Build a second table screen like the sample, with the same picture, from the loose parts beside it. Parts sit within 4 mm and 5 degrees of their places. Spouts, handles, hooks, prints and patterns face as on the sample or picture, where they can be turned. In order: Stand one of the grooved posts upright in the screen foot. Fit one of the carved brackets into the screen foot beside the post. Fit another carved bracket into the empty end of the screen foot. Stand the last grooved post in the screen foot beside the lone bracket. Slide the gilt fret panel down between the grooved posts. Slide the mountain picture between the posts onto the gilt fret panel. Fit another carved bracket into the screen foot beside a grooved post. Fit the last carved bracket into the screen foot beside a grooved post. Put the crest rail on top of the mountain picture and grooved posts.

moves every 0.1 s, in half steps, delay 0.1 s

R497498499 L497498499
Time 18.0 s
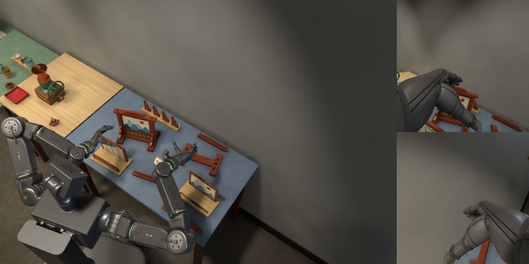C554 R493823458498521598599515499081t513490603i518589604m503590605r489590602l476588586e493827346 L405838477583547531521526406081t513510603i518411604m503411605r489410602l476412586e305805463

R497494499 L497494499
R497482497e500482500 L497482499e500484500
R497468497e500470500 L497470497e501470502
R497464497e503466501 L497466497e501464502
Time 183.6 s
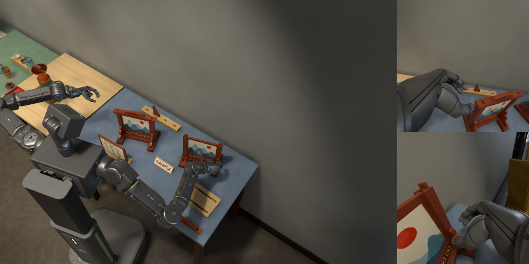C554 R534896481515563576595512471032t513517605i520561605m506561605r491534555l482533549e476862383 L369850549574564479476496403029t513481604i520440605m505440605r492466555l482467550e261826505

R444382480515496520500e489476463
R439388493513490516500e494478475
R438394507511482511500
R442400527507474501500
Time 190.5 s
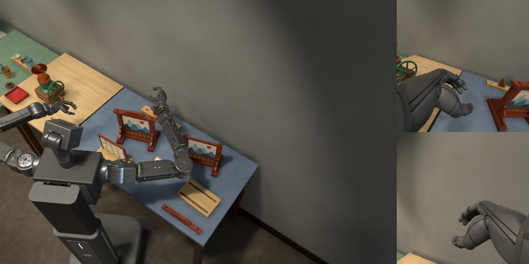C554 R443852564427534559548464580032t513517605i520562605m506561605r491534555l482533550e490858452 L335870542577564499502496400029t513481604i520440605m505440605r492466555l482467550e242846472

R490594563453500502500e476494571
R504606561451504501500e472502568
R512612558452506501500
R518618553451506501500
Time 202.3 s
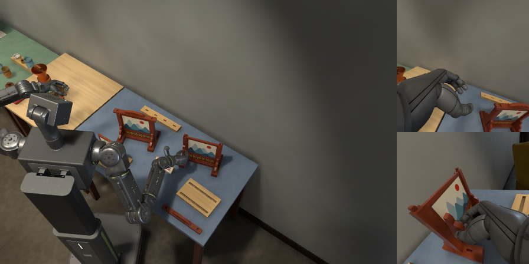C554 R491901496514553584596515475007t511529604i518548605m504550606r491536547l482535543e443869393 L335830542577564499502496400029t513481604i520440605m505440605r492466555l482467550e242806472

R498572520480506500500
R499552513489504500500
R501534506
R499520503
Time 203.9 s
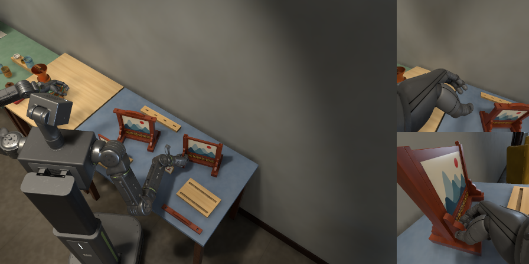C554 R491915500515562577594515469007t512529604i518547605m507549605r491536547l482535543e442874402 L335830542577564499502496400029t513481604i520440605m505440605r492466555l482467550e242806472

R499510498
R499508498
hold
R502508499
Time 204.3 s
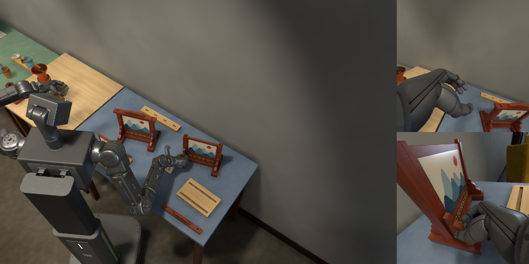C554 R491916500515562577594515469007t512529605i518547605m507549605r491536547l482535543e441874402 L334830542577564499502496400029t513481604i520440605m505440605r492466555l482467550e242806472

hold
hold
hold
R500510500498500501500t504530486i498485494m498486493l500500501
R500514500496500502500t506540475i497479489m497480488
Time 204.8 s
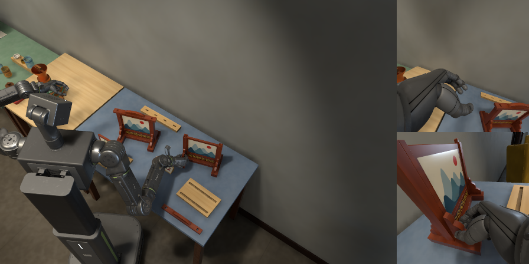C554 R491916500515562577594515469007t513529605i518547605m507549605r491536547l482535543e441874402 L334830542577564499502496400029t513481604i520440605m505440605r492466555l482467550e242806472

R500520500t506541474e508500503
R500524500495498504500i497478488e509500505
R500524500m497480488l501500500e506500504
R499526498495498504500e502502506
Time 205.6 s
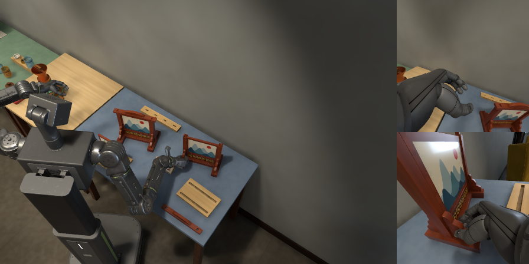C554 R491920500514565575594515470006t514530604i520547605m506549605r491536547l482535543e443874404 L334830541577564499502496400029t513481604i520440605m505440605r492466555l482467550e242806472

R499522498497500503500
R499516498
R500508500
R500500500497500503500
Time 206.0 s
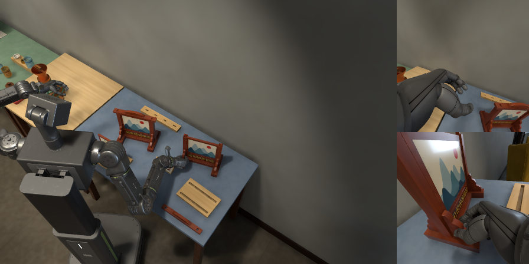C554 R491920500514565575594515470006t515530604i519548605m506549605r491536547l482535543e443874404 L334830542577564499502496400029t513481604i520440605m505440605r492466555l482467550e242806472

R500500500
hold
hold
hold
Rt502523490i499489495m499489495
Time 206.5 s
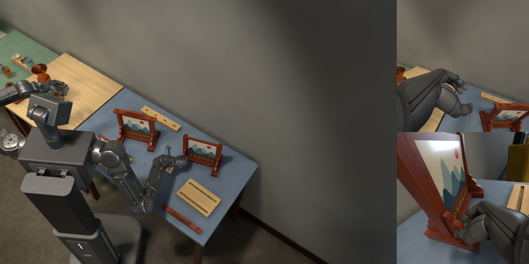C554 R491920500513566574594515470006t514530604i519548605m506549605r491536547l482535543e443874403 L334830542577564499502496400029t513481604i520440605m505440605r492466555l482467550e242806472

R499500498t501500500i500499500m500499500
Rt500499500i500501500m500501500
R500498500t500499500i499501500m499501500
R500496500t500499499i499502499m500502499
Rt500498500i499503500m500502500
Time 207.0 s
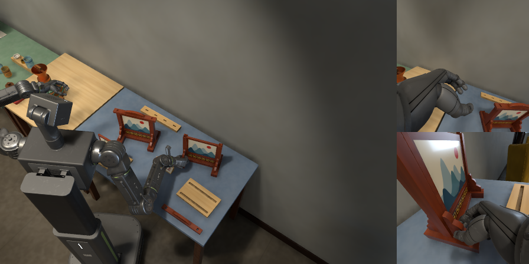C554 R491920500513566574594515470011t514527605i519550605m506551606r491536547l482535543e443874403 L335830542577564499502496400029t513481604i520440605m505440605r492466555l482467550e242806472

R499492498t499492500i500509500m500508500r500498502l500499502
R500484496t499490500i501510500m499510500r500499502
R499470494t499492500m499507500r500498505l501498505
R498456490i501504500r500500504l501499504e515484483
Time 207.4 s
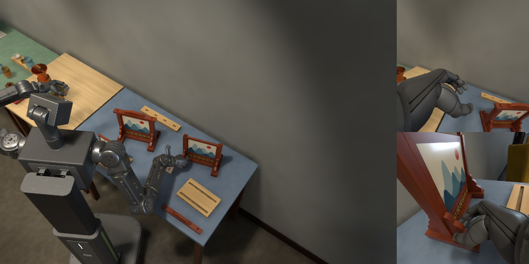C554 R491918500513566574594516470027t513519604i519559605m506560605r491535549l482534545e444873403 L334830542577564499502496400029t513481604i520440605m505440605r492466555l482467550e242806472

R497436484500496500500t500499500r500500503l500500503
R497420477501494502500r500500502l500500501
R497402468499488503500l500500501e539452449
R495392458500482504500r500500502e547436437
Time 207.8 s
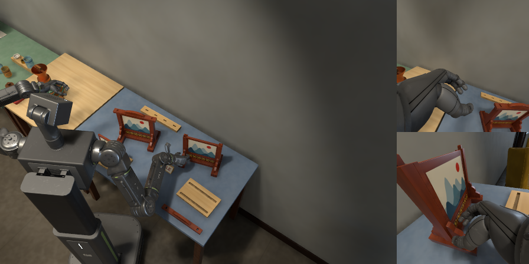C554 R490907497511566574595516472031t513517604i520561605m505561605r491535553l482533548e448868397 L335830542577564499502496400029t513481604i520440605m505440605r492466555l482467550e242806472

R493384449500476504500l500500501e553414425
R492380445499472507500r500500501e546400420
R489380448499468507500l501500501e523412427
R486384456499466507500r500499501e500436439
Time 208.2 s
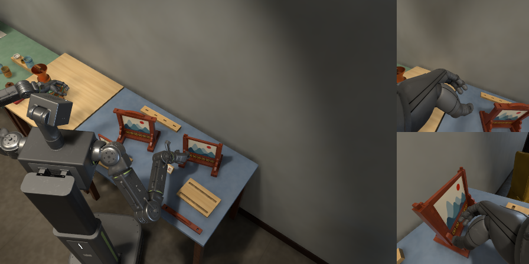C554 R489887489499567574597519484031t513517604i520561605m505561605r491534555l482533549e456853384 L335830542577564499502496400029t513481604i520440605m505440605r492466555l482467550e242806472

R479396476501462506500e493462462
R473408498502458504500e500482485
R470426526503456503500e514504512
R466438547505454502500e526518537
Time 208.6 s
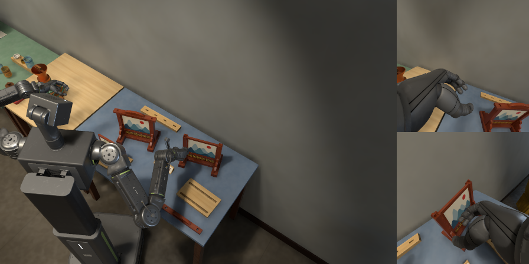C554 R484870486480567571597522506031t513517604i520561605m505561605r491534556l482533550e456849380 L334830542577564499502496400029t513481604i520440605m505440605r492466555l482467550e242806472

R464448568505456502500
R462450579506460499500
R463454592506466498500
R465454602506472498500
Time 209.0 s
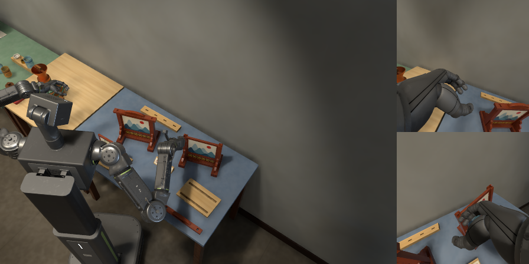C554 R478861497463565566593522531031t513517604i520561605m505561605r491534556l482533550e466850390 L335830542577564499502496400029t513481604i520440605m505440605r492466555l482467550e242806472

R468456614505480496500e591470611
R471456621504486494500e590456620
R473460616504490494500e579446619
R477464603504492494500e564442605
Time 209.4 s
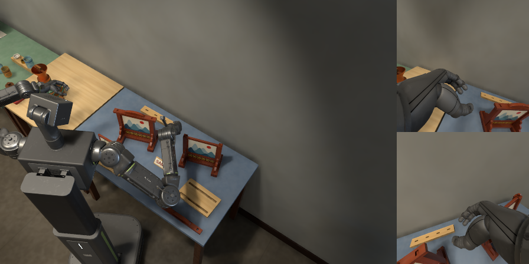C554 R472854517456565562589519542031t513517604i520561605m505561605r491534556l482533550e481844410 L335830542577564499502496400029t513481604i520440605m505440605r492466555l482467550e242806472

R483472577e545448581
R489480550503498497500e530458555
R494488527504500498500e516474528
hold
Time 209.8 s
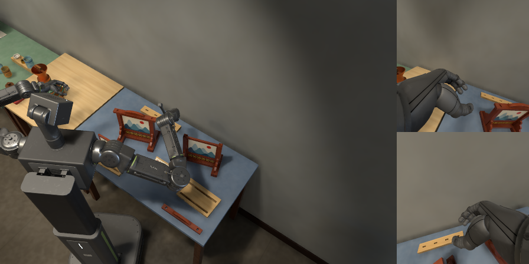C554 R470850530456565562588517545031t513517604i520561605m505561605r491534556l482533550e487836421 L335830542577564499502496400029t513481604i520440605m505440605r492466555l482467550e242806472

hold
hold
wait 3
R497498499
hold
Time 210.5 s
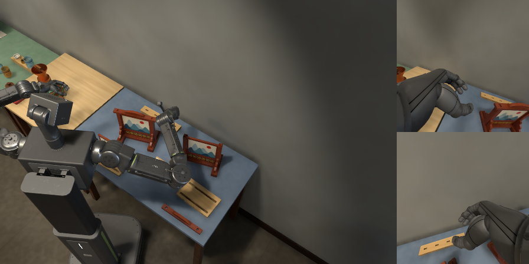C554 R469849531456564562588516545031t513517604i520561605m505561605r491534556l482533550e488836421 L335830542577564499502496400029t513481604i520440605m505440605r492466555l482467550e242806472

hold
R499500498
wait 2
B499497499
B496490495
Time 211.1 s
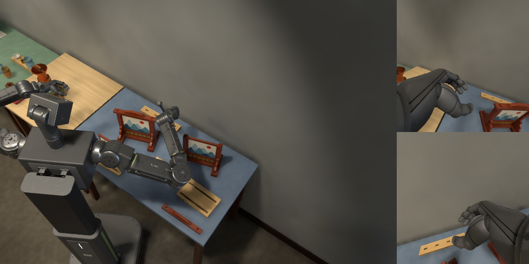C554 R469850531456564562588516545031t513517604i520561605m505561605r491534556l482533550e488835421 L335830542577564499502496400029t513481604i520440605m505440605r492466555l482467550e242806472

B493479489
B489469483
B485459478
B481451474
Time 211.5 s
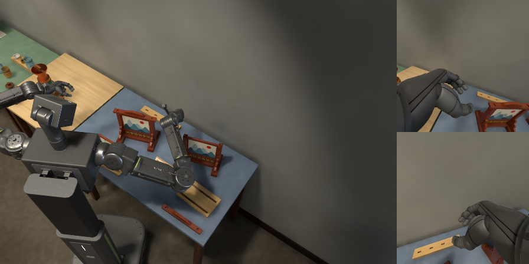C554 R482849523459565564589516542031t513517604i520561605m505561605r491534556l482533550e500836409 L348830539577564496498496400029t513481604i520440605m505440605r492466555l482467550e257806472

B479445471
B478442469
B477440468
B477441469
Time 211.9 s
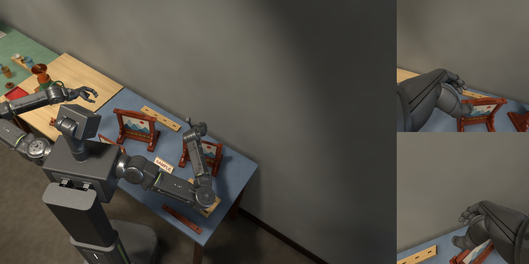C554 R515850500464564568593516534031t513517604i520561605m505561605r491534556l482533550e522836385 L383830528576564489489496401029t513481604i520440605m505440605r492466555l482467550e286806470

B478443470
B480448472
B483454475
B486462480
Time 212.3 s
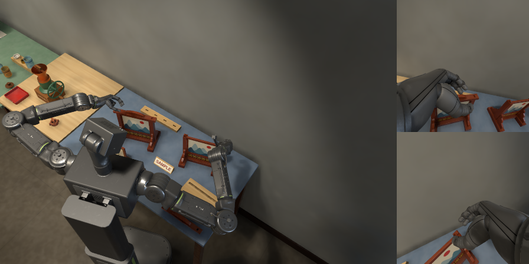C554 R546850474470564571595516525031t513517604i520561605m505561605r491534556l482533550e541835361 L416830514574564482480496402029t513481604i520440605m505440605r492466555l482467550e313806465

B489471485
B493482490
hold
hold
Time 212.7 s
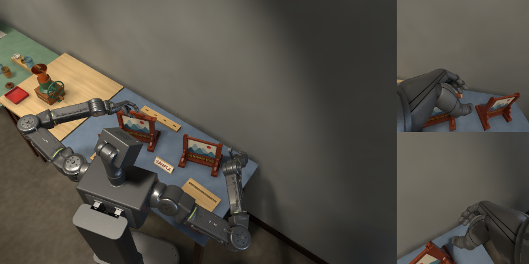C554 R558850462473564572596516522031t513517604i520561605m505561605r491534556l482533550e548835352 L431830506574564479476496403029t513481604i520440605m505440605r492466555l482467550e322806463

hold
hold
hold
hold
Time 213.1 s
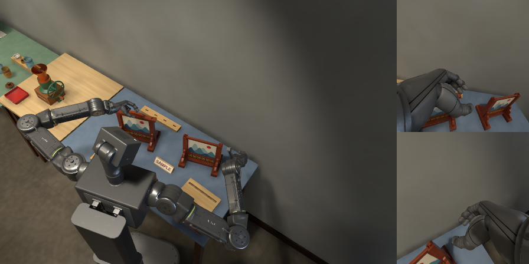C554 R557849463473565571596516522031t513517604i520561605m505561605r491534556l482533550e547835352 L429830508574564479476496403029t513481604i520440605m505440605r492466555l482467550e322806463

hold
hold
hold
hold
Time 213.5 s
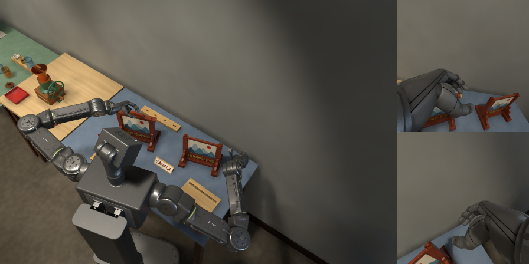C554 R557850462473564572596516522031t513517604i520561605m505561605r491534556l482533550e547835352 L430830507574564479476496403029t513481604i520440605m505440605r492466555l482467550e322806463

R499506498e500506500 L499506498e500506500
R498516496e500518500 L498516496e500518500
R498532496e500532500 L498532496e500534500
R499546498e500544500 L499546498e500544500
